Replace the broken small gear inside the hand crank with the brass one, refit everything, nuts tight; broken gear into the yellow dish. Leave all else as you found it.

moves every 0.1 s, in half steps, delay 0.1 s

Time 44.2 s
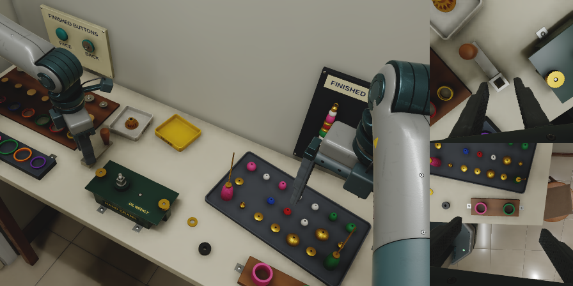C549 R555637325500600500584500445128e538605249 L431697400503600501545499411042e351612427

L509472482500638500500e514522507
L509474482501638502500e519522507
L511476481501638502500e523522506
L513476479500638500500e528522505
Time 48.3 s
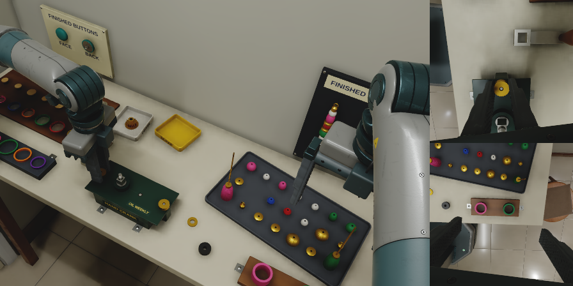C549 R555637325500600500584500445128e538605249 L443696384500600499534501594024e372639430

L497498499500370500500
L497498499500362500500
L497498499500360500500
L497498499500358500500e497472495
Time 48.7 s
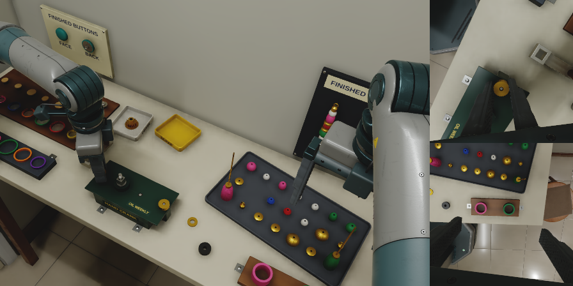C549 R555637325500600500584500445128e538605249 L443696384501600500472501596024e372635430

L497498499498358501500
L497498499498358501500
L497498499498360501500e500472493
L497498499500360500500
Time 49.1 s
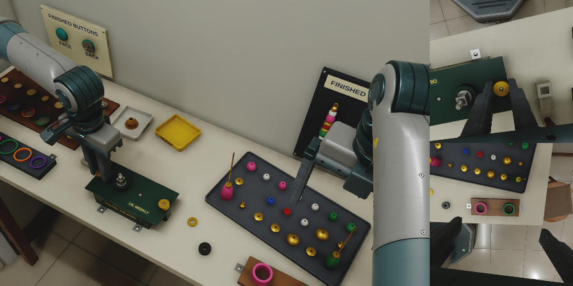C549 R555637325500600500584500445128e538605249 L443696384500600500409501542024e371630429

L497498499500360500500e499466491
L497498499500358500500
L497498499500358500500e498464489
L497498499498356501500
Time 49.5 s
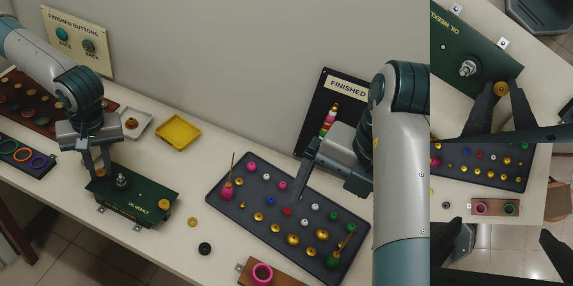C549 R555637325500600500584500445128e538605249 L443696384501600500408500461024e370625428

L497498499498354501500
L497498499498352501500e503464486
L497498499498352501500
L497498499498352501500e500456483
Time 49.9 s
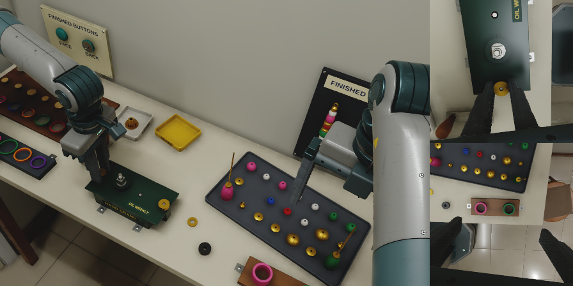C549 R555637325500600500584500445128e538605249 L443696384501600500460500408024e369618426

L497498499498352501500
L497498499498352501500
L497498499498352501500e504460481
L497498499498352501500
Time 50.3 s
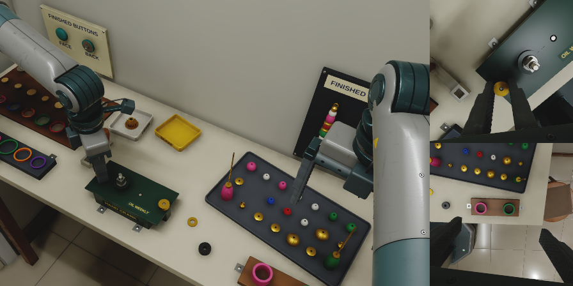C549 R555637325500600500584500445128e538605249 L443696384500600500555500417024e369611423

L497498499500352500500
L497498499500352500500e505452472
L497498499500352500500
L497498499500352500500
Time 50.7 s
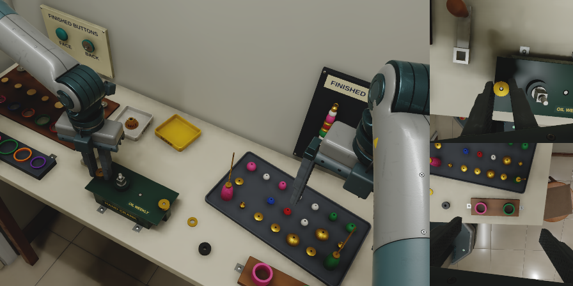C549 R555637325500600500584500445128e538605249 L443696384500600499598500479024e369603419

L497498499500374500500e508456468
L497498499500422500500
L497498499500466500500
hold
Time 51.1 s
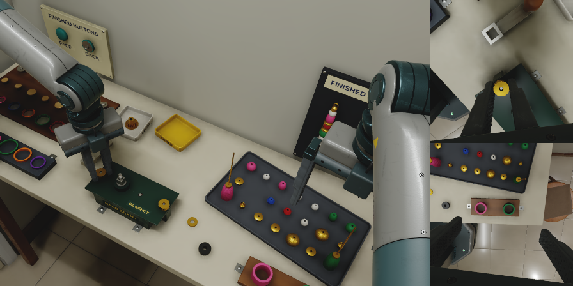C549 R555637325500600500584500445128e538605249 L443696384501600500579500561023e370595414

hold
hold
L497498499500548500510
L497498499500596500509
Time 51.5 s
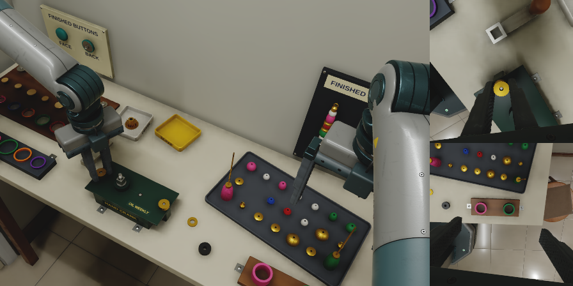C549 R555637325500600500584500445128e538605249 L443696384501600500577500564023e370594414

L497498499500634500500e499552534
L497500499500642500500
L497498499502644499500
L497500499502644499500e501550526
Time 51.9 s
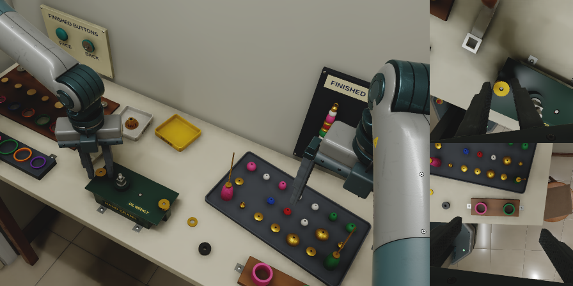C549 R554637325500600500584500445128e538605249 L443695384500600499600500504032e369601418

L497498499502646499500
L497500499500646500500
L497498499500646500500e503546519
L497500499500644500500
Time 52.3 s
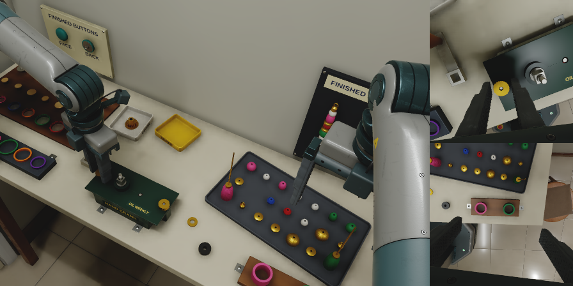C549 R555637325500600500584500445128e538605249 L443695384500600500567499426032e369610423

L497498499502644499500
L497498499502644499500e505540514
L497498499502644499500
L497500499500646500500
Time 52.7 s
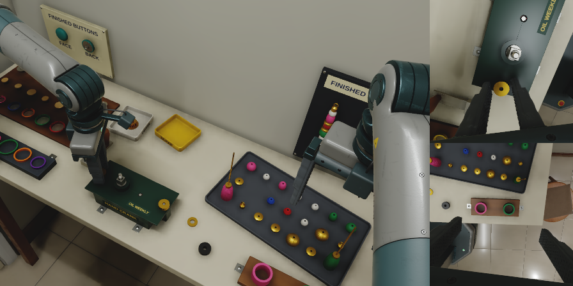C549 R555637325500600500584500445128e538605249 L443695384500600500487500401032e369617426

L497500499500646500500e505536511
L497500499500644500500
L499498498502644499500
L497498499502644499500
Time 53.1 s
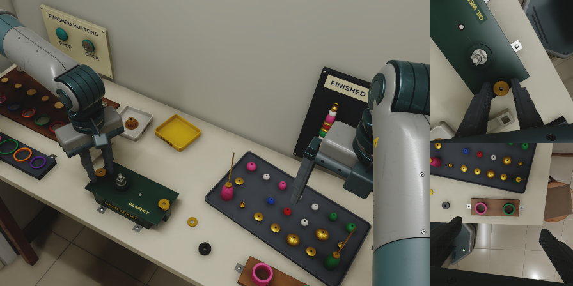C549 R555637325500600500584500445128e538605249 L443696384500600499416500446032e370623428

L499498498501646497500e504532507
L497498499500646500500
L497500499500646500500
L497498499500644500500
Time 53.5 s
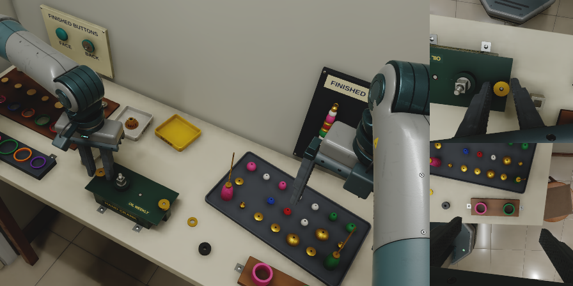C549 R555637325500600500584500445128e538605249 L443696384500600500402500518032e371629429

L497500499499644498500e508534504
L497498499499636498500
L497498499500596500500
L497498499502550499500
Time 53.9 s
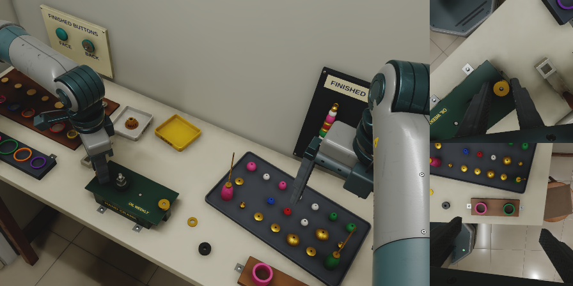C549 R555637325500600500584500445128e538605249 L443696384500600499459501591032e372635430

hold
hold
L497498499500500500500
hold
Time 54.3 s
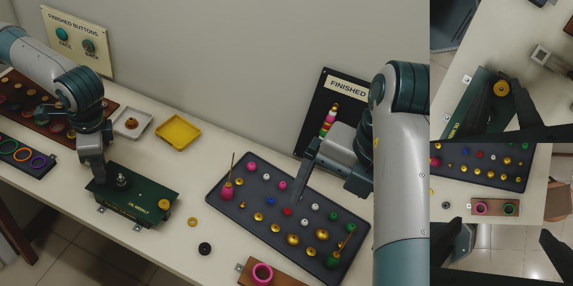C549 R555637325500600500584500445128e538605249 L443695384500600500480500598032e372636430

L497498499500492500467
L497500499500452500500
L497500499500406500500e496480498
L497500499500370500500
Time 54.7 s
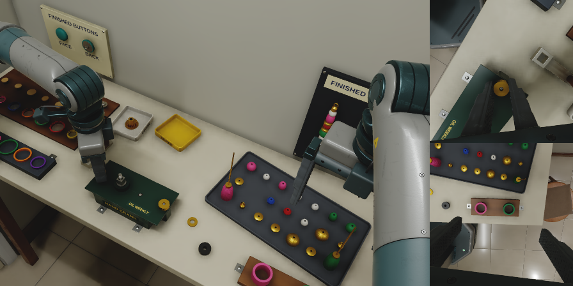C549 R555637325500600500584500445128e538605249 L443695384500600500466500594023e372636430

L497500499500358500500
L497500499500356500500e497474495
L497500499500356500500
L497500499500356500500e496468493
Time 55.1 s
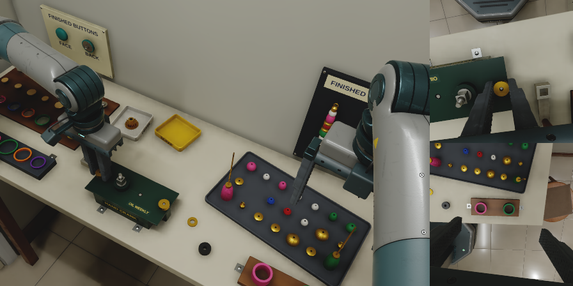C549 R555637325500600500584500445128e538605249 L443695384500600500408500538023e371631429

L497500499500354500500
L497500499500354500500e494464492
L497500499500354500500
L497500499500356500500
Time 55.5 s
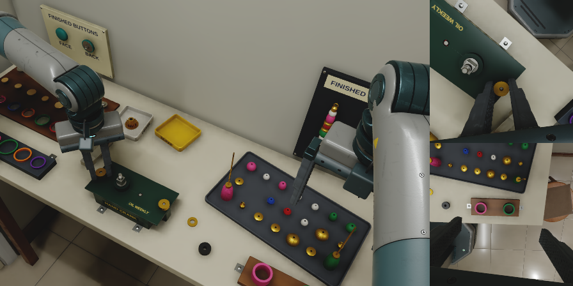C549 R555637325500600500584500445128e538605249 L443695384500600500411500454023e370625428

L497500499500356500500e498466489
L497500499500356500500
L497500499500354500500
L497500499498354501500e498462487
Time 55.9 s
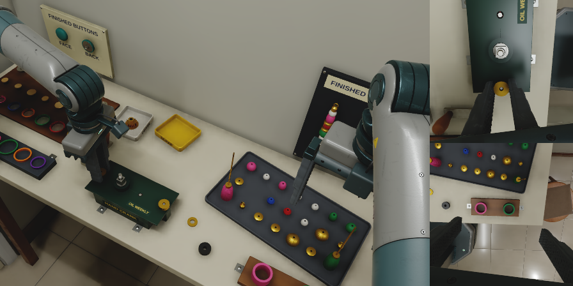C549 R555637325500600500584500445128e538605249 L443695384500600500477500403023e370618426

L497500499498354501500
L497500499500356500500
L497500499500356500500e500460483
L497500499500356500500
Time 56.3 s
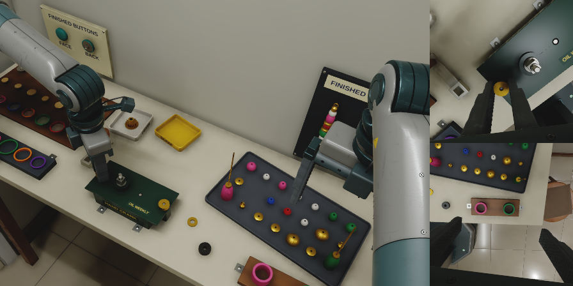C549 R555637325500600500584500445128e538605249 L443695384500600500559500420023e369612423

L497500499500354500500e501456477
L497500499500354500500
L497500499500354500500e504452471
L497500499500356500500
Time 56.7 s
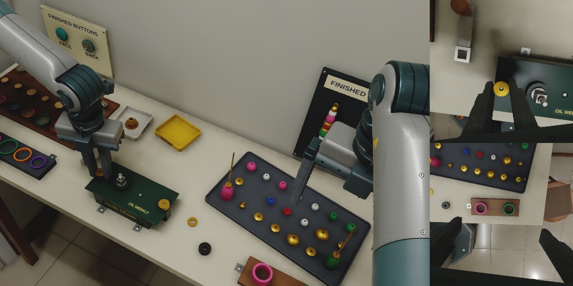C549 R555637325500600500584500445128e538605249 L443695384500600500600500494023e369604420

L497498499500364500500
L497500499500404500500
L497500499500450500500
hold
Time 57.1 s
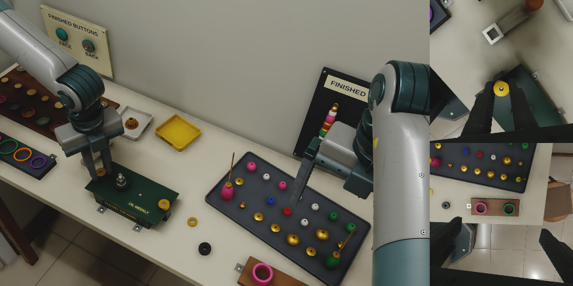C549 R555637325500600500584500445128e538605249 L443695384500600500579500561023e370596415

hold
hold
L497500499500548500510e501516512
L497500499500596500509
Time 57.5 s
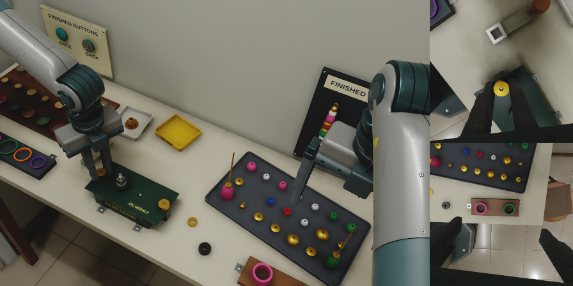C549 R555637325500600500584500445128e538605249 L443695384500600500578500563026e370595414

L497498499500634500500
L497498499500644500500e498552533
L497498499500646500500
L497498499500646500500
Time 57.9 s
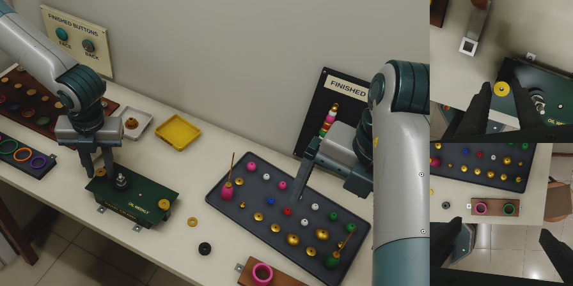C549 R555637325500600500584500445128e538605249 L443695384500600500600500493033e369602419

L499498498500644500500e501548523
L497498499500644500500
L497498499499644498500
L497498499501646497500e502544518
